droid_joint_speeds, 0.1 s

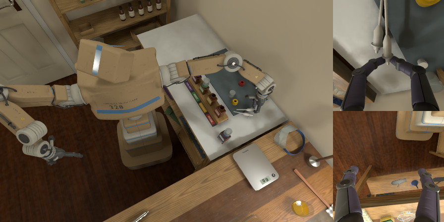R joints -13 140 23 126 -58 37 65, 302 -362 185, 0 0 -100, 0 100 0, 126, tips 0 -74 146, 0 74 147. L joints -19 110 -29 57 -40 41 61, 234 770 44, 16 5 -99, -95 29 -14, 8, tips 0 11 145, 0 -13 145. Torso joints 475. Base. Camera 617 96 1145, -42 10 -90, 25 97 -1

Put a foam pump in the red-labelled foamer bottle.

[0.00, 0.00, 0.00, 0.00, 0.00, 0.00, 0.00, 0.00, 0.000, 0.000, 0.000, 0.000, 0.000, 0.000, 0.58, 0.40, -0.59, -0.08, -0.11, 0.87, -0.78, 1.00, 0.000, 0.000, 0.000, 0.000, 0.000, 0.000, 0.000, 0.000, 0.000, 0.00]
